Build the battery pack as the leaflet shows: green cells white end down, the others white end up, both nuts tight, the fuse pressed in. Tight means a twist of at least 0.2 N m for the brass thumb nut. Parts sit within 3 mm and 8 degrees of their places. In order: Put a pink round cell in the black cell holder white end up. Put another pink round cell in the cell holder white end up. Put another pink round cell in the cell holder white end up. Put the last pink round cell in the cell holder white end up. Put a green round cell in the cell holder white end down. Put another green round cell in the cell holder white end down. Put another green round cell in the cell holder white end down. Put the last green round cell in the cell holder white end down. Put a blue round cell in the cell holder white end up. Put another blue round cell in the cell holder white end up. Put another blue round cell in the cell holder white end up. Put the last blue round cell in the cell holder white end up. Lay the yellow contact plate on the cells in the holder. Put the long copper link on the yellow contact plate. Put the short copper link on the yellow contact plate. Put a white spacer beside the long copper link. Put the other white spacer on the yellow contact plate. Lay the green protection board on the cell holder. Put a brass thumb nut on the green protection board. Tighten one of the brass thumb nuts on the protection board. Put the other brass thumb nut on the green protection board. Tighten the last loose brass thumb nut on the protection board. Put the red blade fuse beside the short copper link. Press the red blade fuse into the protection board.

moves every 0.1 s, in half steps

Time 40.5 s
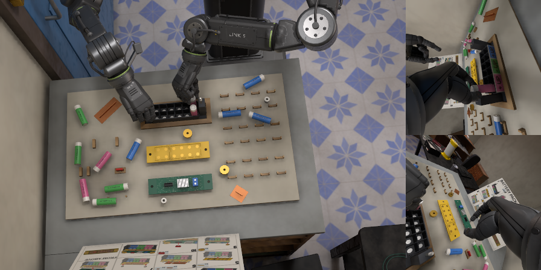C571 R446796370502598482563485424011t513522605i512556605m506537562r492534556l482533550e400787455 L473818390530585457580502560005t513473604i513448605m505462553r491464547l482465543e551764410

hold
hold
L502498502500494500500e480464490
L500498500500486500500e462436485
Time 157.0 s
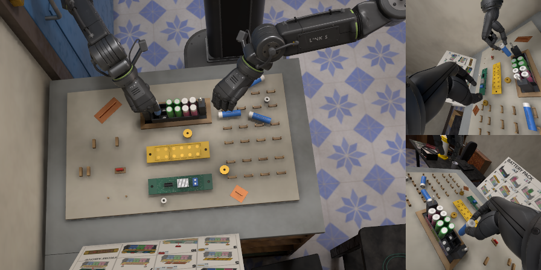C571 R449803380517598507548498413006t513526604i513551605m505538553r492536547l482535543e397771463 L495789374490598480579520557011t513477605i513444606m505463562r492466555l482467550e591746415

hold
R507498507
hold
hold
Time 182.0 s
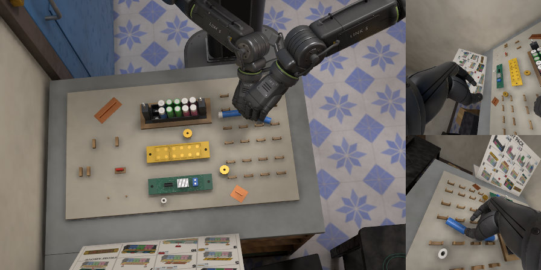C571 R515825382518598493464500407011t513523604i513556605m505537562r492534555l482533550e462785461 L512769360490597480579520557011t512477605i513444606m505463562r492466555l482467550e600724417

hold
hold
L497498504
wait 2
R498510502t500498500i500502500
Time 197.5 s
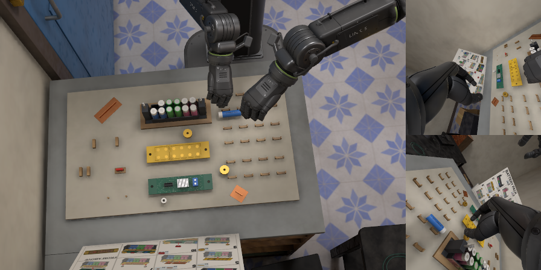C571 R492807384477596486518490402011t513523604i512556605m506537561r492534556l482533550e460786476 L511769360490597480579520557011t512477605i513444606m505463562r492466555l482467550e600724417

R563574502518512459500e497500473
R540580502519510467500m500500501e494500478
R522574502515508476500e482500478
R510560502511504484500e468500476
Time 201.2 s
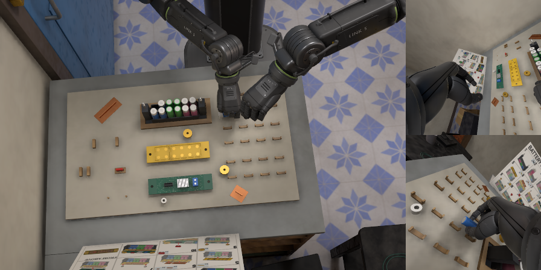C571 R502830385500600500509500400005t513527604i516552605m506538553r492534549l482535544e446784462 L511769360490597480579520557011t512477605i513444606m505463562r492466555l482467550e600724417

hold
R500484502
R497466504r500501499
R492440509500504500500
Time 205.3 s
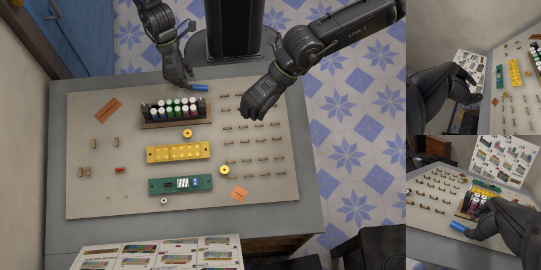C571 R470824406543590496490500400013t513521605i513557606m506536562r492534556l482533550e416772496 L511769360490597480579520557011t512477605i513444606m505463562r492466555l482467550e600724417

R473514503496502469500
R485514501
R495508503
hold
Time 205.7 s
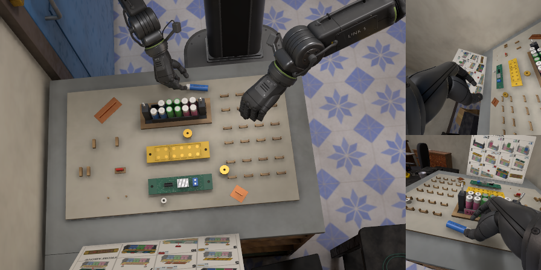C571 R467825406555583494490500401013t513521605i513557606m506536562r492534556l482533550e410767495 L511769360490598480579520557011t512477605i513444606m505463562r492466555l482467550e600724417

hold
hold
hold
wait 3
R504498503
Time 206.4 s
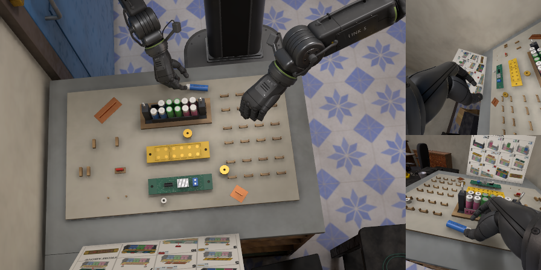C571 R467825406555583494490500401013t513521605i513557606m506536562r492534556l482533550e410767495 L511769360490598480579520557011t512477605i513444606m505463562r492466555l482467550e600724417

hold
hold
hold
R502510500
R504524501
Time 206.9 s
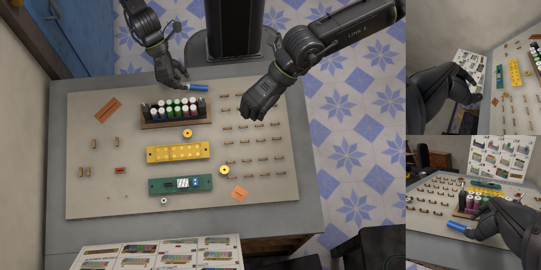C571 R467826406555583494490500401013t513521605i513557606m506536562r492534556l482533550e410768495 L511769360490598480579520557011t512477605i513444606m505463562r492466555l482467550e600724417

R504536501
R504540501
R502536500
R502528502
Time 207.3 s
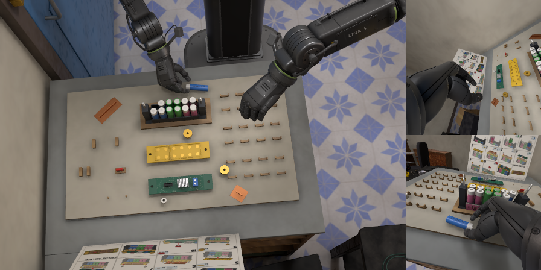C571 R468831406555583494490500401013t513521605i513557606m506536562r492534556l482533550e412770494 L511769360490598480579520557011t512477605i513444606m505463562r492466555l482467550e600724417

R502516502
R500508502
hold
hold
hold
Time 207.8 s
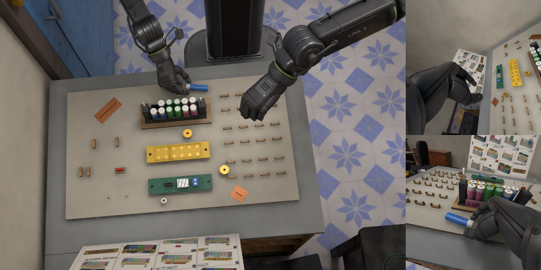C571 R468834406555583494490500401013t513521605i513557606m506536562r492534556l482533550e413770493 L511769360490597480579520557011t512477605i513444606m505463562r492466555l482467550e600724417

Rt500505500i500494500
Rt499505500
Rt499506500i500494500
Rt499505500i500493500
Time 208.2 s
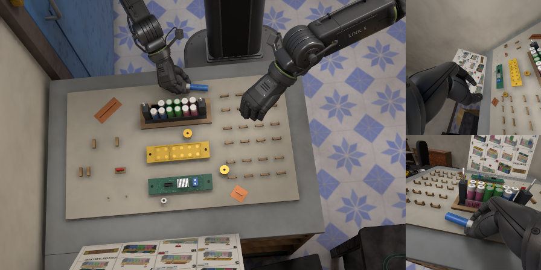C571 R468834406555583494490500401008t513524605i513553606m506536562r492534556l482533550e413770493 L511769360490597480579520557011t512477605i513444606m505463562r492466555l482467550e600724417

Rt499502499i500497499
Rt500504498i501495498m500500499r500500499l500500499
R502498502i501496498m500500498r500500498
R502492502t500504499l500500498
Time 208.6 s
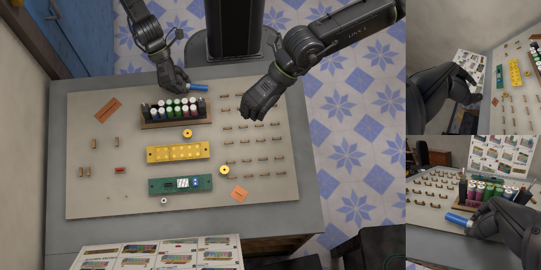C571 R468834406555583494490500401007t513525604i513552606m506536561r492534554l482533549e413770493 L511769360490598480579520557011t512477605i513444606m505463562r492466555l482467550e600724417

R502484502
R502476502
R500470502
R500466502
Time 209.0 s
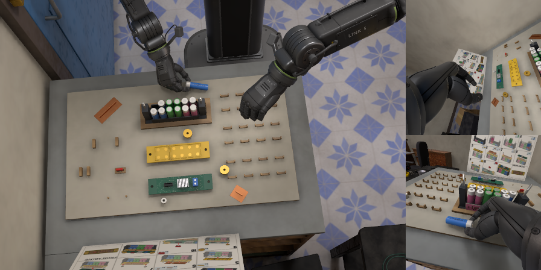C571 R468830406555583494489500401007t513525605i513552606m506536560r492534554l482533548e412769494 L511769360490597480579520557011t512477605i513444606m505463562r492466555l482467550e600724417

R502470502
R502476502
R500484500
hold
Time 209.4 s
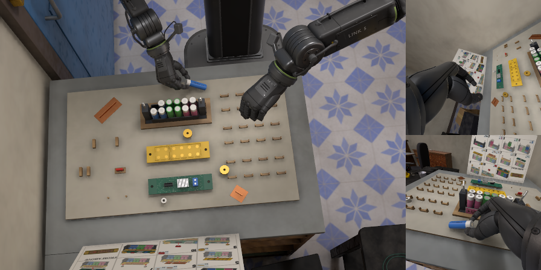C571 R468827406555583494490500401007t513525605i513552606m506536560r492534554l482533548e411769495 L511769360490598480579520557011t512477605i513444606m505463562r492466555l482467550e600724417

hold
hold
R502498502
hold
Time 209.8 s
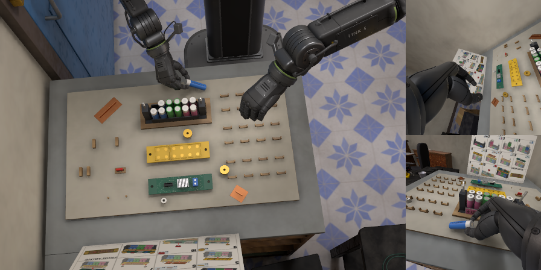C571 R468826406555583494490500401007t513525605i513552606m506536560r492534554l482533548e411768495 L511769360490598480579520557011t512477605i513444606m505463562r492466555l482467550e600724417

hold
Rt502508498i501493498m500500498r499501498l500500499
R502496502t502510497i501491497m500500497r500500498l500500498
R500484502r500500498
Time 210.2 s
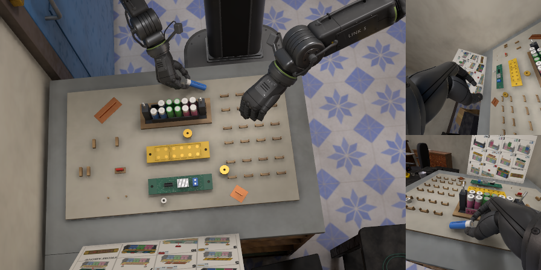C571 R468826406555583494490500401006t514525604i513551605m506536558r492534552l482533547e411768495 L511769360490598480579520557011t512477605i513444606m505463562r492466555l482467550e600724417

R500468502499498504500m500500497r500500498l501501498
R498452498500492512500r500500498l501501498
R495440493501486527500m500500497r500500498
R487434485500478541500t501510497i502490497r500500498l500500498
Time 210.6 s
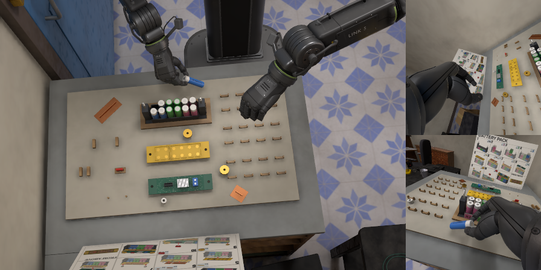C571 R467819406547588497495500400006t514526604i513551605m506536555r492534550l483534545e409767494 L511769360490597480579520557011t512477605i513444606m505463562r492466555l482467550e600724417

R480432478498470551500t501512497i502488496m500500498r500501498
R473438470497466558500t501514496i502486495m500501498l500501499
R466446465492464562500t501516495i502484494
R462456462490464563500t501518494i503482493r499501499
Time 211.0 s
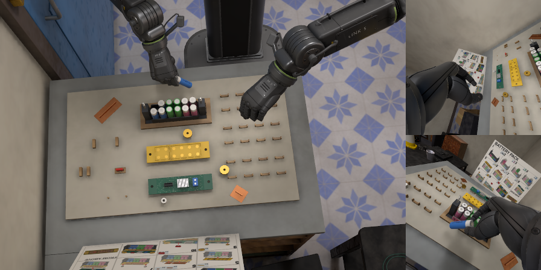C571 R461809400516599500514498401006t514526604i513551605m506537553r492535548l482535543e403765483 L511769360490598480579520558011t512477605i513444606m505463562r492466555l482467550e600724417

R459462461486464562500t501519493i503481492
R457466461482464562500t501513496i503486495l500500499
R455470461481464557500t501508498i502491498r500501499
R454474463482468552500
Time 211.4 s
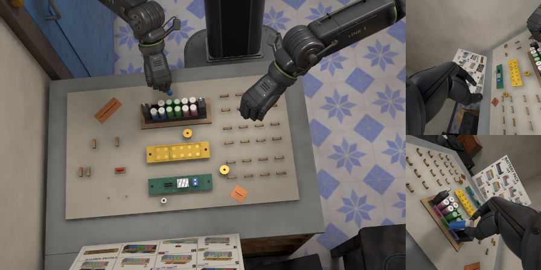C571 R453804393483598491535497406006t514526604i514552606m506537553r491536547l482535543e399761473 L511769360490597480579520557011t512477605i513444606m505463562r492466555l482467550e600724417

R458478465484474542500i501491497
R466486473486482530500
R476492479490488519500
R486498489
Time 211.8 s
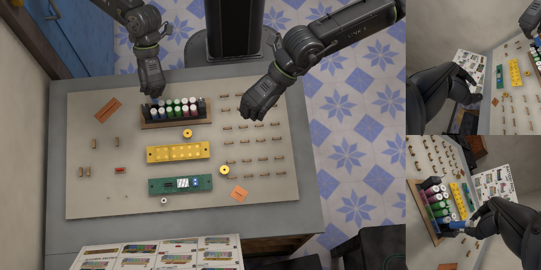C571 R447802388468593481545497411006t514525605i513551605m506537553r491536547l482535542e396757469 L511769360490598480579520557011t512477605i513444606m505463562r492466555l482467550e600724417

hold
hold
hold
R500500502500500502500
hold
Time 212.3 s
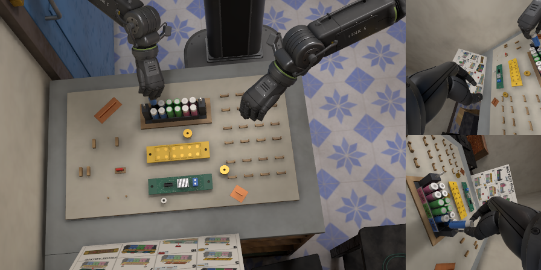C571 R446802387467592481546498411006t514525605i513551605m506537553r491536547l482535542e395757469 L511769360490598480579520557011t512477605i513444606m505463562r492466555l482467550e600724417

R500502502
R500504502500500502500
R502512502
R502522502
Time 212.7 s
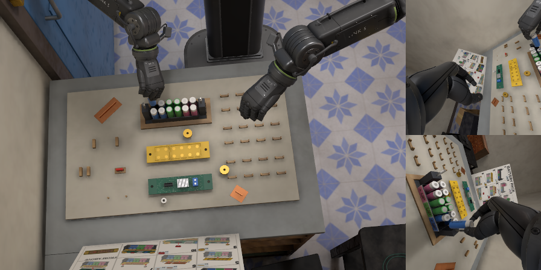C571 R446804387466592481546498411006t514525605i513551605m506537553r491536547l482535542e396757469 L511769360490598480579520557011t512477605i513444606m505463562r492466555l482467550e600724417

R502534502
R500540502
R501538504
R501532504
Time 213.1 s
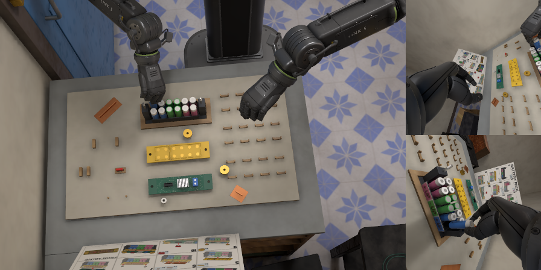C571 R446810387466592481546498411006t514525605i513551605m506537553r491536547l482535542e398760470 L511769360490598480579520557011t512477605i513444606m505463562r492466555l482467550e600724417

R501522504
R502514502
hold
Rt499510497
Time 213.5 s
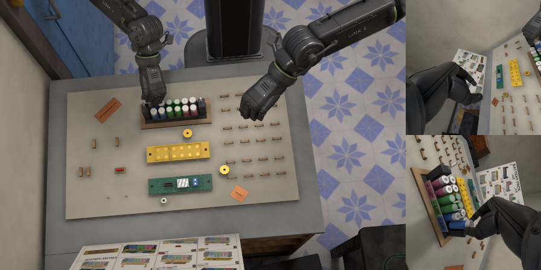C571 R446813387466592481546498411006t514525605i513551605m506537553r491536547l482535542e399761471 L511769360490598480579520557011t512477605i513444606m505463562r492466555l482467550e600724417

hold
hold
R500500502
R499504504
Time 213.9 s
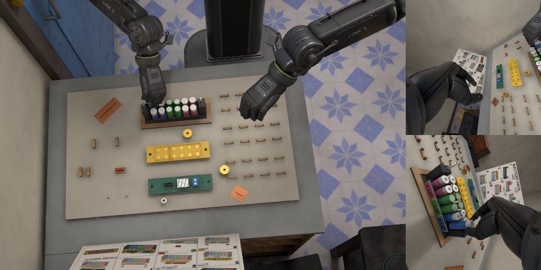C571 R446813387466592481546498411006t512526604i513552605m506537553r491536547l482535542e399761471 L511769360490598480579520557011t512477605i513444606m505463562r492466555l482467550e600724417

R499506504t501509497
R502508502
R502508502502500500500
R502510502
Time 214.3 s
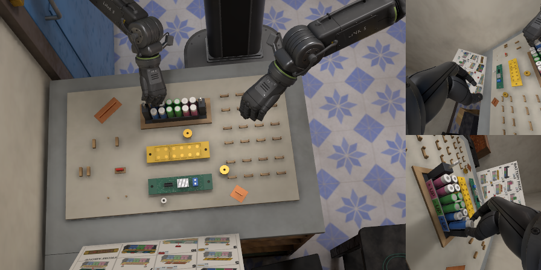C571 R446814387466592481546498411006t513526604i513551605m506537553r491536547l482535542e399761471 L511769360490598480579520557011t512477605i513444606m505463562r492466555l482467550e600724417

R502510502
R502512502
R502512502
R502512502502500500500
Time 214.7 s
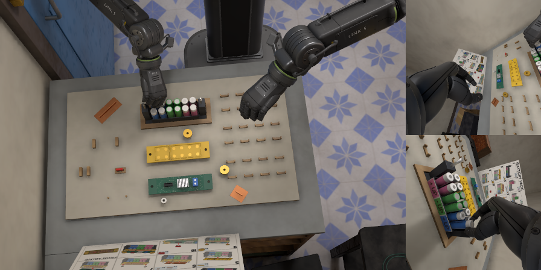C571 R446817387466592481546499411006t513526604i513551605m506537553r491536547l482535542e400762471 L511769360490598480579520557011t512477605i513444606m505463562r492466555l482467550e600724417

R502508502
R502504500
hold
R502500502t502509498
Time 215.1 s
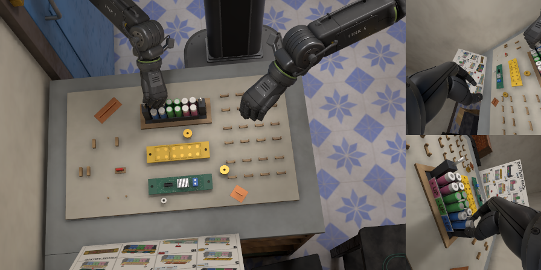C571 R446817387466592482546500411006t513525604i513551605m506537553r491536547l482535542e400763471 L511769360490598480579520557011t512477605i513444606m505463562r492466555l482467550e600724417

hold
hold
Rt500505499i500496499
Rt499500500i500500501
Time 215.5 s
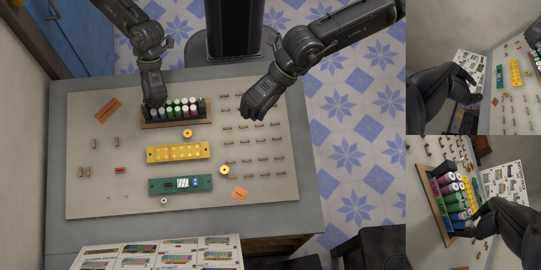C571 R446818387466592482546500411007t514525604i513551605m506537553r491536547l482535542e400763471 L511769360490598480579520557011t512477605i513444606m505463562r492466555l482467550e600724417

Rt499499500i500501500
Rt500499500i500502500
Rt500499499i500502499
hold
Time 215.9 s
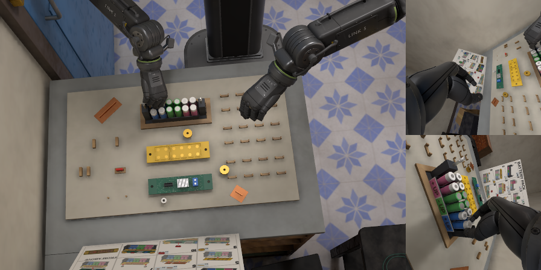C571 R446818387466592482546500411009t513523604i513553605m506537553r491536547l482535542e400763471 L511769360490598480579520557011t512477605i513444606m505463562r492466555l482467550e600724417

Ri500502500
hold
R502492502t500501500
R502482502i500502500
R502468502
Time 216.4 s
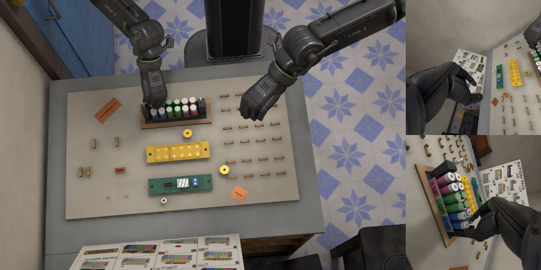C571 R446817387466592482546500411010t513523604i513554605m506537553r491536547l482535542e400762471 L511769360490598480579520557011t512477605i513444606m505463562r492466555l482467550e600724417

R500452502m500499503r500499502l500499502
R500448502t499499500m500500505r500498503l500499504e480478486
R500454502t499499501i499501501r500498506
R502468502m499500505r500500504l501499505
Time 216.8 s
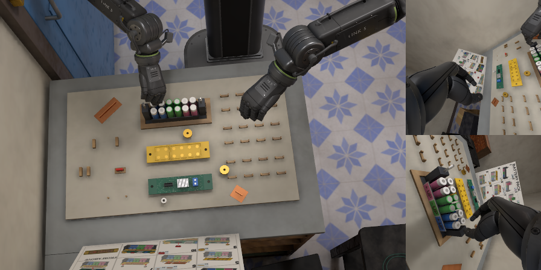C571 R446809387466592482546500411010t513523604i513555605m506537557r492534550l482534546e397759469 L511769360490598480579520557011t512477605i513444606m505463562r492466555l482467550e600724417

R502482502m499500505r500500502
Rm500499503r500500502l500499503
Rm500500502
Rm500500501r500500502l500500501
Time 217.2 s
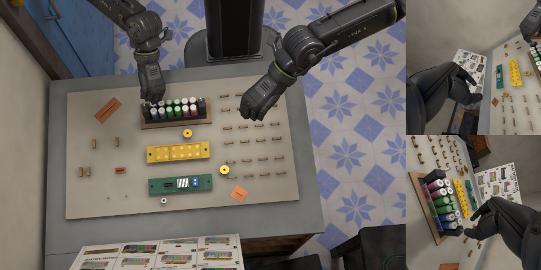C571 R446807387466592482546500411011t513523605i512556606m506536561r492534554l482533549e397758469 L511769360490598480579520557011t512477605i513444606m505463562r492466555l482467550e600724417

hold
R502500500t500499500i500501500m500500501r500500501
R506504489500502498500t500493500i500506500
R513508476503506494500t500488500i500512500r500499501
R522516457504512489500t500484500i500516500
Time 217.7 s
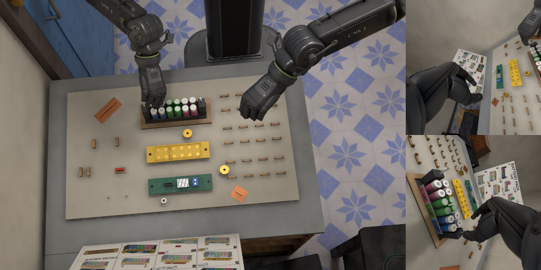C571 R447808386467593483545500411019t512517605i512562606m505536562r492534555l482533550e398760467 L511769360490597480579520557011t512477605i513444606m505463562r492466555l482467550e600724417

R530522441507518483500t500487499i500513499
R537530426509526475500
R543534415510534469500t500496500
R546538409511538465500
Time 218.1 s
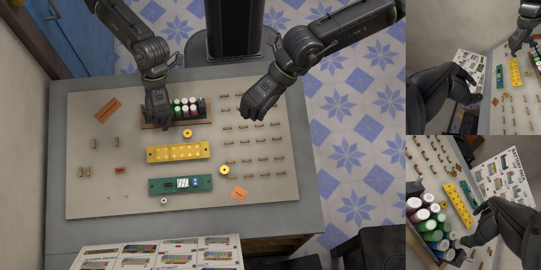C571 R452813375477597492532500405038t512505604i512574605m505536562r492534556l482533550e408768459 L511769360490598480579520558011t512477605i513444606m505463562r492466555l482467550e600724417

R546538409509538463500
R543538417506534467500
R536538430503528472500
R526536450499520482500
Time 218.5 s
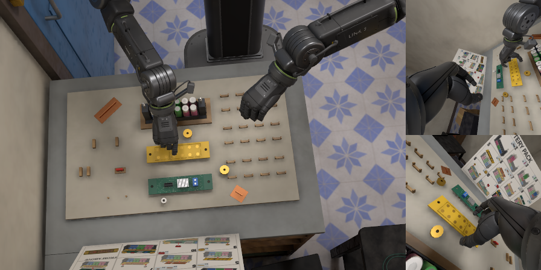C571 R460821359496600501511501401039t512504605i512575605m505536562r492534556l482533550e422774450 L511769360490598480579520557011t512477605i513444606m505463562r492466555l482467550e600724417

R516532469498512489500
R509522487
R505510497498502498500
hold
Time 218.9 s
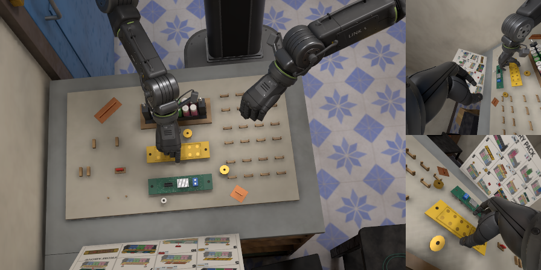C571 R462824356500600500508500400039t512504605i512575605m505536562r492534556l482533550e426775447 L511769360490597480579520557011t512477605i513444606m505463562r492466555l482467550e600724417

R500500502
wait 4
R498498502
hold
hold
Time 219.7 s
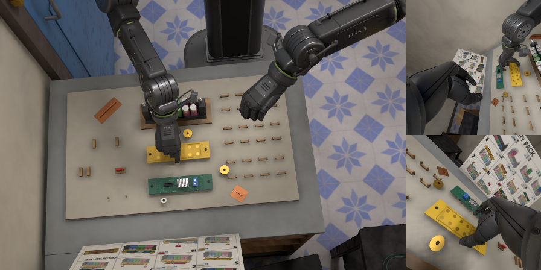C571 R462824356500600500508500400039t512504605i512575605m505536562r492534556l482533550e426775447 L511769360490597480579520557011t512477605i513444606m505463562r492466555l482467550e600724417

hold
R500510502
R500522502
R502534502500502500500
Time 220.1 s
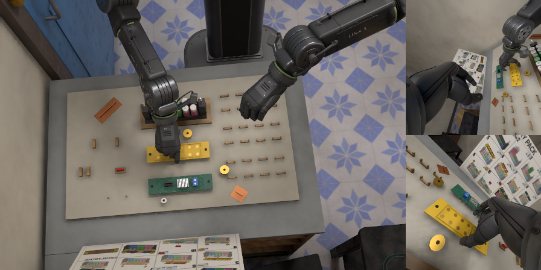C571 R461827356500600500508500400039t512504605i512575605m505536562r492534556l482533550e427775447 L511769360490597480579520557011t512477605i513444606m505463562r492466555l482467550e600724417

R502538502
R502536502
R502528502
R500516502
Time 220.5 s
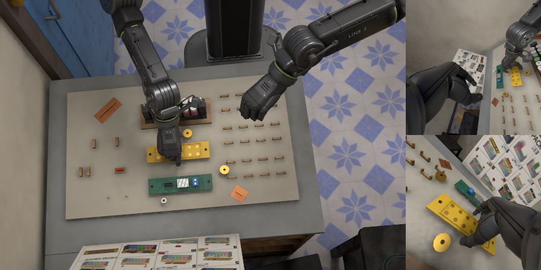C571 R462832356500600500507500400039t512504605i512575605m505536562r492534556l482533550e429776447 L511769360490597480579520557011t512477605i513444606m505463562r492466555l482467550e600724417

hold
hold
hold
Rt500501500i500496501
Rt500503500i500494501
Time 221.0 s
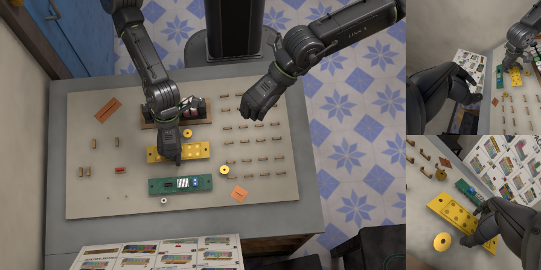C571 R461833356500600500507500400038t512504605i512573606m505536562r492534556l482533550e429776447 L511769360490597480579520557011t512477605i513444606m505463562r492466555l482467550e600724417

Ri500495500
Rt500503500
Rt500503500i500497500
Ri500495500
Rt500503500
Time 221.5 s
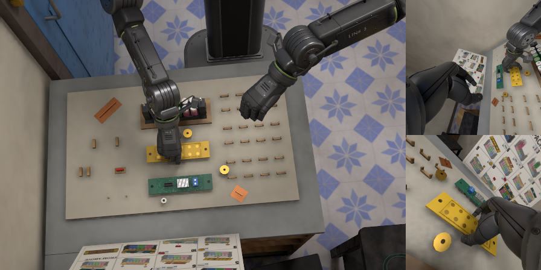C571 R461833356500600500507500400031t512508605i512567606m505536562r492534556l482533550e429776447 L511769360490598480579520557011t512477605i513444606m505463562r492466555l482467550e600724417

Rt500503500i500500499
Rt501502500i501497500
Rt501507499i501492499m500500498r500500498l500500499
Rt501509499i501488499m500500497l501500498
R500494502t500510499r500500497
R500488502t500512499i501488498m500500497l501500498
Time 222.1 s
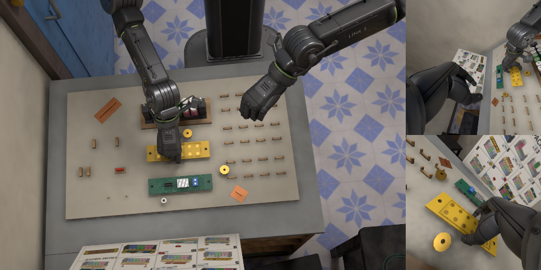C571 R461833356500600500507500400029t513509604i513565605m505536560r492533553l483533548e429776447 L511769360490598480579520557011t512477605i513444606m505463562r492466555l482467550e600724417

R500482502m500500497r500500498l501500498
R502480502r500500498
R502480502m500500497r500500498l500500498
R502484502
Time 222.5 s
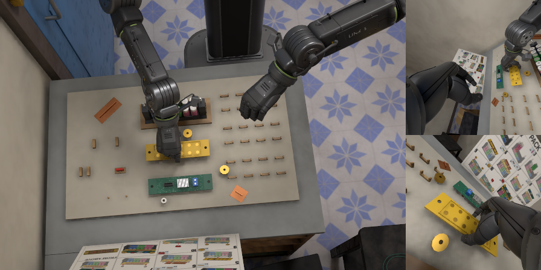C571 R462830356500600500507500400029t512509604i513565605m505537556r492533551l483533546e428776447 L511769360490597480579520557011t512477605i513444606m505463562r492466555l482467550e600724417

R500488502m500500497r500500498l500500498
R500494502
hold
Rm500501499r500501498l500501499
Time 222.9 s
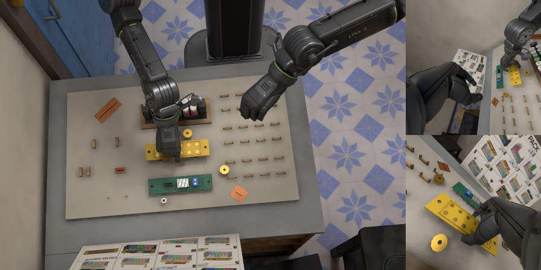C571 R461829356500600500507500400029t512509604i513565605m505537554r492533549l482533544e428776447 L511769360490598480579520557011t512477605i513444606m505463562r492466555l482467550e600724417

hold
hold
R501486504
R500472508
R499456526t501512499r499501499l500501499
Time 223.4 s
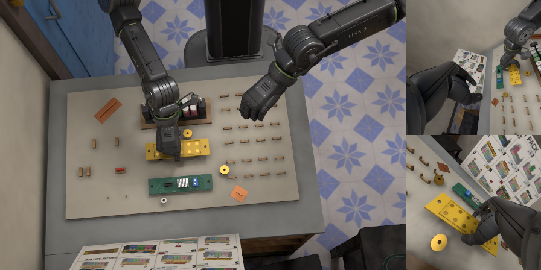C571 R461827356500600500507500400030t512509604i513565605m505537553r492534548l482534544e427775448 L511769360490598480579520557011t512477605i513444606m505463562r492466555l482467550e600724417

R497446548
R494436574500500498500
R492428594e441490562
R490430604500500498500
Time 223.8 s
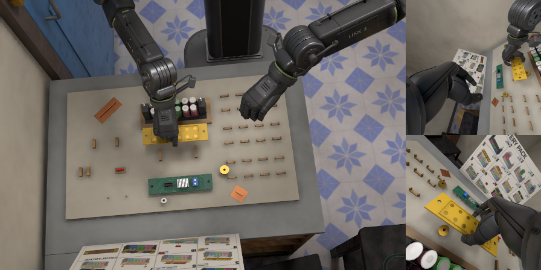C571 R461818366501600499507499400030t513509604i513565605m505537553r491535547l482535543e421775455 L511769360490598480579520557011t512477605i513444606m505463562r492466555l482467550e600724417

R490436604500500498500
R492448594
R495464578
R498486553
